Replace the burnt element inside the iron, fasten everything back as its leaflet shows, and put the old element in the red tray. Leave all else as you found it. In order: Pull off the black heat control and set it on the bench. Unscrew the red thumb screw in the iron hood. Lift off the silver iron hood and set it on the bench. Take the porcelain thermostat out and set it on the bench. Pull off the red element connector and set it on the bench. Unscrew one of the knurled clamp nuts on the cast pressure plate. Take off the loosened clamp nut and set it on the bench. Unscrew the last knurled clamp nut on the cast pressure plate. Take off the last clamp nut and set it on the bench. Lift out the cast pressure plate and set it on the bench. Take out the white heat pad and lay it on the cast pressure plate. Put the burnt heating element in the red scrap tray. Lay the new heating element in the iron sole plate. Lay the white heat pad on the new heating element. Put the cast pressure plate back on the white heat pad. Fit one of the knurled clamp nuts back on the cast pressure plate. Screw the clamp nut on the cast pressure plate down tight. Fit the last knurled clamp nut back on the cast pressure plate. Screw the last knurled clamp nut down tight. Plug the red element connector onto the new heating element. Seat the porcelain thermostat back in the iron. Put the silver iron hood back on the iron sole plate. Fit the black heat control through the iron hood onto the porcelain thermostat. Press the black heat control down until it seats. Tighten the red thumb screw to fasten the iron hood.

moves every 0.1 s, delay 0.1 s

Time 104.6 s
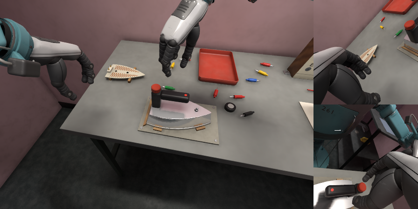C550 R521553328501600501413501451021t514522624i516572625m506543574e601515300 L464560318500600500474500403042t515482624i524425625m506425625e397545280

R565504506500554501500e567505446 L565501506500497500500e550474535
R565504506499553500500e556509444 L564502506500497499500e553479529
R564504506499553500500e545512446 L564502506501497499500e558486524
R563504506500553500500e536516449 L564501506501497499500e558481518
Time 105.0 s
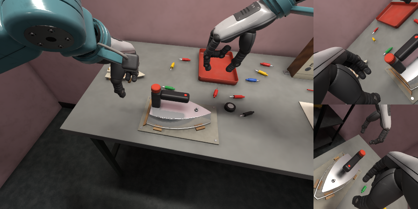C550 R548555331501600500404501528021t514522624i515572625m506543574e626519277 L491561321499600500479500402042t515482624i524425625m506425625e420536294

R559504506500550500500e526518457 L558503505500498499500e549473511
R549503505500542500500e517515469 L543507504500498499500e536479505
R534502504500529500500 L525509503e522493502
R516500502500514499500 L511505501
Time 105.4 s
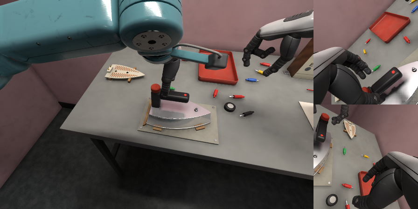C550 R569557334500600500437500578021t514522624i515572625m506543574e634524265 L511562323499600500482500402042t515482624i524425625m506425625e435529297

hold
hold
L499510501
L499520502
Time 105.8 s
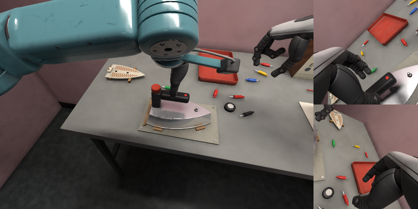C550 R573557334500600500447500585021t514522624i515572625m506543574e635525263 L514564323500600500483500402042t515482624i524425625m506425625e437530298

L499525501
L499524501
L500515500
L500506500
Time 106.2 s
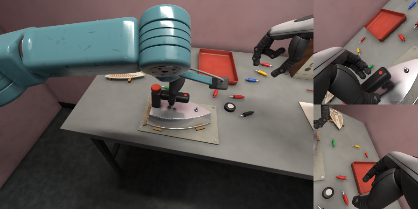C550 R573557334500600500447500585021t514522624i515572625m506543574e635525263 L514574324500600500483500402042t515482624i524425625m506425625e436535298

hold
hold
Lt500495500i500504500m500505500
hold
Li500504500
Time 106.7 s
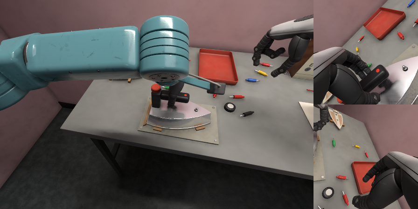C550 R573557334501600500447500585021t514522624i515572625m506543574e635525263 L514575324500600500482500402036t515479624i524427625m506428625e436535298

Lt500496500i500504500m500505500
Li500504500
Lt500496500i500504500m500505500
Lt500496500i500504500m500505500
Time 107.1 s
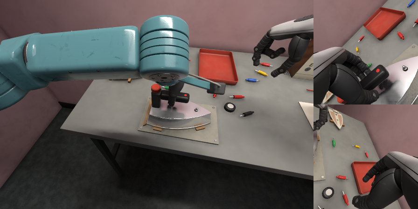C550 R573557334501600500447500585021t514522624i515572625m506543574e635525263 L514575324500600500482500402027t515475624i524432625m506433625e436535298

Lt500496500i500504500m500505500
Lt500501500i500504500m500502500
Li500504500m500499500
Lt500493499i500502500m500504499
Lt502477494i499508498m500510496
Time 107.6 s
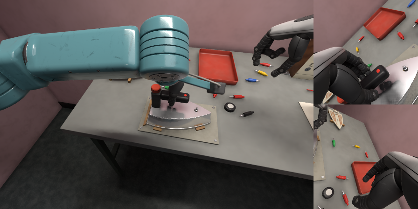C550 R573557334501600500447500585021t514522624i515572625m506543574e635525263 L514575324500600500482500402024t515475624i524436626m506435625e436535298

Lt504465487i498515494m499517493
Lt504463483i497518492m499518491
L500500500t504463483i497520492m498520490
Li497519493m499520491
hold
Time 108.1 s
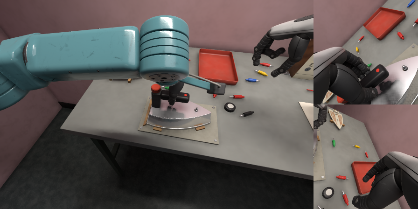C550 R573557334501600500447500585021t514522624i515572625m506543574e635525263 L514575324500600500482500402019t515471624i524437625m505437625e436535298

hold
hold
hold
L500498500
L500495500
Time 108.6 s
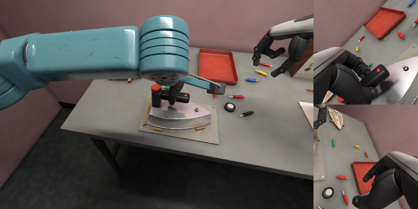C550 R573557334501600500447500585021t514522624i515572625m506543574e635525263 L514575324500600500483500402019t516471624i525437625m509437625e436535298

L500493500
L501493500
L501495500
L500497500
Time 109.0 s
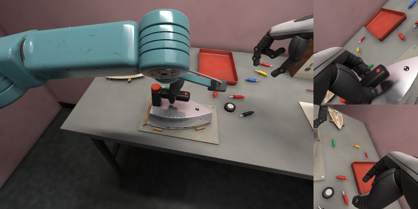C550 R573557334501600500447500585021t514522624i515572625m506543574e635525263 L514573324500600500483500402019t516471624i525437625m509437626e437534298

hold
hold
hold
L500489500t505463483m496521489
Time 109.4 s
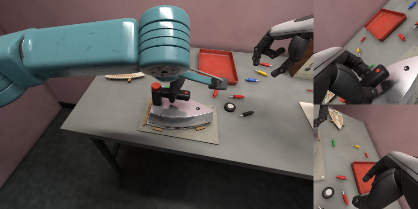C550 R573557334501600500447500585021t514522624i515572625m506543574e635525263 L514572324500600500482500402019t516471624i525437625m509436626e436534298

L500477500
L500464500e502478499
L497456500e502474498
L486459502e488473495
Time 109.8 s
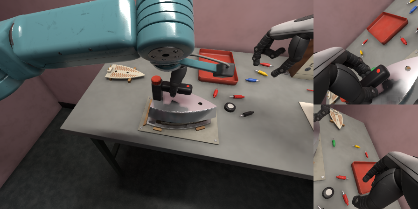C550 R573557334501600500447500585021t514522624i515572625m506543574e635525263 L514564324500600500482500402019t516472624i525437625m512437625e437529297

L473470504e474475492
L460489506e462489491
L454506506e455504490
L452514507
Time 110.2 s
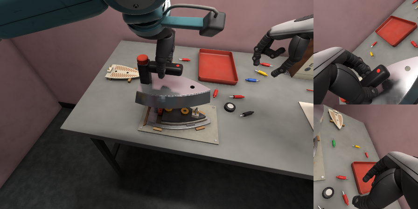C550 R573557334500600500447500585021t514522624i515572625m506543574e635525263 L501552326500600500482500402019t516472624i525437625m511437625e422522293

L452515507t506463483i496517494m494522489
L452515507
L452516507
L451516507
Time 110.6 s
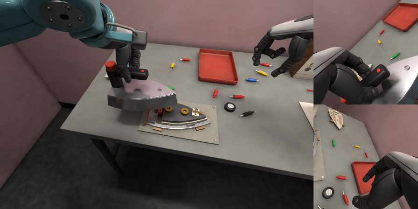C550 R573557334500600500447500585021t514522624i515572625m506543574e635525263 L481559328500600500482500402019t518472624i524437625m511437625e404529286

L452516507
L455519507
L460523506
L473526503
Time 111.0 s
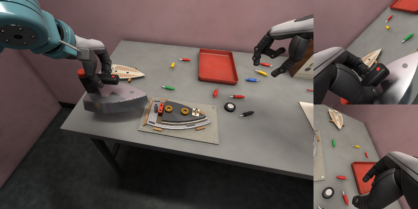C550 R573557334500600500447500585021t514522624i515572625m506543574e635525263 L461567331500600500482500402019t519472624i524437625m510438625e390536274

L487526501t502462482
L497516501
L500505500
hold
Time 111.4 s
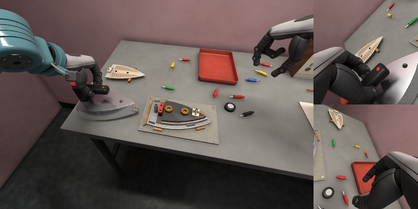C550 R573557334500600500447500585021t514522624i515572625m506543574e635525263 L455576331500600500482500402019t519472624i524437625m510438625e388540272

hold
L500499500
L500499500500501501500t501462483
L499500501500503502500
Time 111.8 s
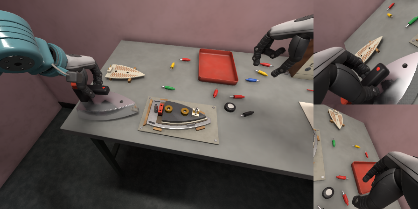C550 R573557334501600500447500585021t514522624i515572625m506543574e635525263 L455576331500600500482500402019t519472624i524437625m510438625e388540272

L499500501500504502500
L499500500501504502500
L500500500501503502500
L500502500
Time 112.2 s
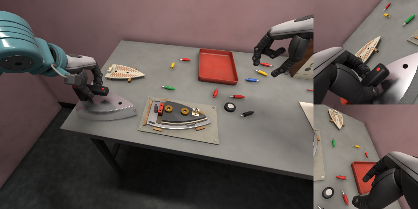C550 R573557334501600500447500585021t514522624i515572625m506543574e635525263 L455577332496600501477500403019t518472625i524437625m510438625e388540272

L500503500t501462483i498516494
L500504500
L500504500
L500504500
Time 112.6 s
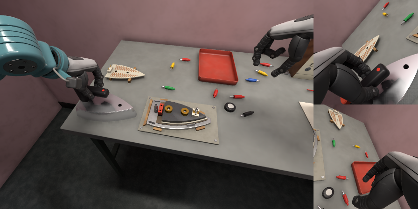C550 R573557334501600500447500585021t514522624i515572625m506543574e635525263 L455578332496600501476500403019t518472624i525437625m511438625e388541271

L500499500
hold
hold
Li497515495m494522488
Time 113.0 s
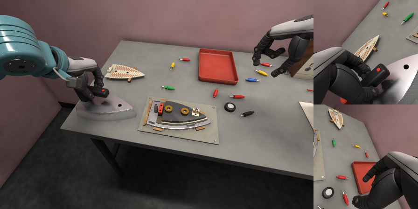C550 R573557334501600500447500585021t514522624i515572625m506543574e635525263 L455578332496600501476500403019t518472624i525437625m511438625e388541272

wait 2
R499501500500501500500t501499500 Lt501464484i497514495
R491504498500505500500 L500500500t500482494i499507498m496511495
R480509495500509500500 Lt500501500i500499500m500501500
R466516492500516500500 Lm501499500
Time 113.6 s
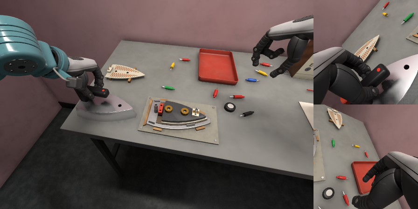C550 R571558334501600500451500587022t515521624i515572625m506543574e634524265 L455578332496600501476500403020t518473624i525437625m510437625e387541271

R456521490500522500500 Lt500501500i500498500m501498500
R450524489500525500500e473475541 Lt500501500i500498500
R448524488500526500500e461471550 Lt500502500i500497500m500497500
R449524485500526501500e450473553 Lt499507500i500492500m499491500
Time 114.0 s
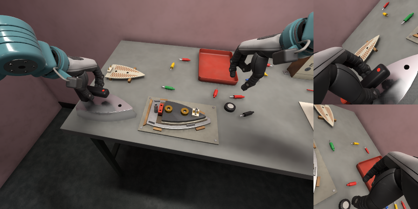C550 R552567329501600499481501598022t515521624i515572625m506543574e622515281 L455578332496600501476500403025t518475625i526434626m511435626e388541272

R452523483501525501500e441480552 L500499500t498506500
R461519483501520501500e445487541 L500490499t498504500i499495500m497494500
R472514486500515501500e455493528 L500480499t498500500i498498500m496498500
R486507492 L500466500
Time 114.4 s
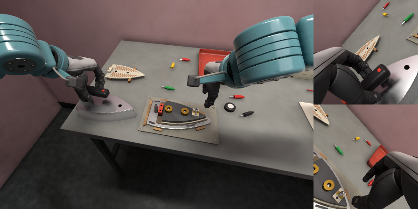C550 R534576322501600500512500599022t515521624i515572625m506543574e600508298 L455575331496600501476500403039t516481625i525427626m509427626e388539272

R495502497500503500500 L498457500
L485462498499500500500
L469475497499500499500
L457496496499500498500
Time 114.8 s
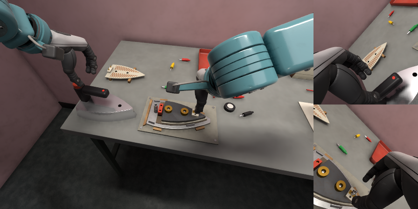C550 R532577321500600500518500598022t515521624i515572625m506543574e597508300 L450561331496600500476500403038t515480625i524427626m507426626e385533269

L454513495500500498500
L461517496500500498500
L471513497
L485507499
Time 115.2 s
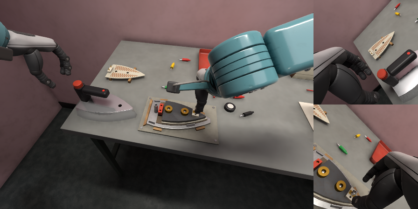C550 R532577321500600500517500598022t515521624i515572625m506543574e598508299 L434564329500600500476500403038t515480625i524427626m507426626e377537256

L495503500
hold
hold
R501509500500503500500
